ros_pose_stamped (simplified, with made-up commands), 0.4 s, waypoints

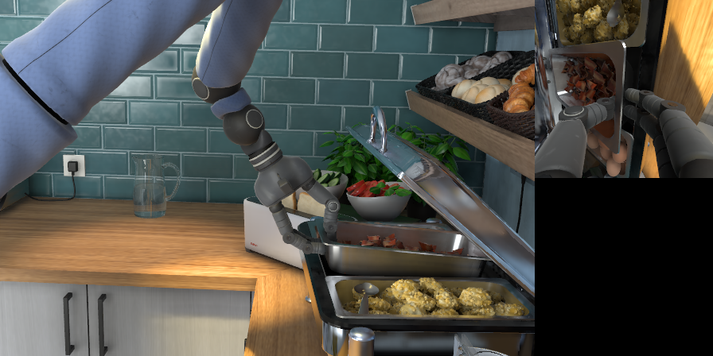R 747 -229 251, 43 -38 -82, -62 54 -58, 2, tips 0 -14 176, 15 11 178, -15 11 178. Camera -125 -1016 612, 66 72 -21, 74 -67 2
pose: {position: {x: 0.7473, y: -0.2285, z: 0.2508}, orientation: {x: -0.395, y: 0.867, z: -0.276, w: 0.124}}
gripper: {position: 0.0021}
thumb: {thumb_x: 0.0000, thumb_y: -0.0139, thumb_z: 0.1761}
index: {index_x: 0.0152, index_y: 0.0107, index_z: 0.1777}
middle: {middle_x: -0.0152, middle_y: 0.0107, middle_z: 0.1778}

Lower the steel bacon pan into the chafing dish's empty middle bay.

pose: {position: {x: 0.7484, y: -0.2277, z: 0.2524}, orientation: {x: -0.393, y: 0.863, z: -0.289, w: 0.130}}
gripper: {position: 0.0000}
thumb: {thumb_x: 0.0000, thumb_y: 0.0109, thumb_z: 0.1631}
index: {index_x: 0.0152, index_y: -0.0081, index_z: 0.1687}
middle: {middle_x: -0.0152, middle_y: -0.0082, middle_z: 0.1687}
